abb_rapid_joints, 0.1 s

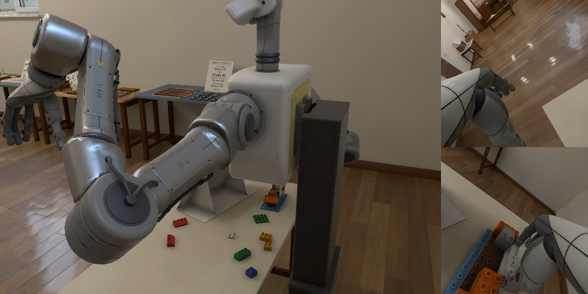R joints -37 35 3 100 -4 -67 102, 170 -663 88, 1 0 -100, -5 -100 0, 37, tips 13 14 134, 16 87 135, 7 48 68, -11 47 60. L joints -3 83 48 139 93 -99 44, 402 449 667, 0 0 -100, -100 0 0, 104, tips 9 10 133, 25 -112 135, 6 -113 135, -11 -113 131. Torso joints 905. Base. Camera -241 974 917, 38 -86 -34, -92 -40 -2
T_ROB_R: MoveAbsJ [-36.9,34.7,3.4,100.2,-3.8,-66.6,101.6], vmax, fine, tool0;
T_ROB_R: g_MoveTo 37.5;
T_ROB_R: Set_thumb [12.6,14.2,134.1];
T_ROB_R: Set_index [16.2,87.4,135.5];
T_ROB_R: Set_middle [6.9,48.3,68.2];
T_ROB_R: Set_ring [-10.8,46.8,60.3];
T_ROB_L: MoveAbsJ [-3.0,82.8,47.9,139.4,92.7,-98.7,44.0], vmax, fine, tool0;
T_ROB_L: g_MoveTo 103.7;
T_ROB_L: Set_thumb [8.8,10.0,133.1];
T_ROB_L: Set_index [24.9,-112.4,134.9];
T_ROB_L: Set_middle [6.5,-112.6,135.3];
T_ROB_L: Set_ring [-11.3,-113.2,131.3];
Set_torso [904.8];
Set_base [0.0,0.0,0.0];

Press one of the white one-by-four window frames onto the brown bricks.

T_ROB_R: g_MoveTo 22.3;
T_ROB_R: Set_thumb [12.6,44.3,128.1];
T_ROB_R: Set_index [19.1,58.0,129.5];
T_ROB_R: Set_middle [6.9,47.8,68.7];
T_ROB_R: Set_ring [-10.7,46.1,60.6];
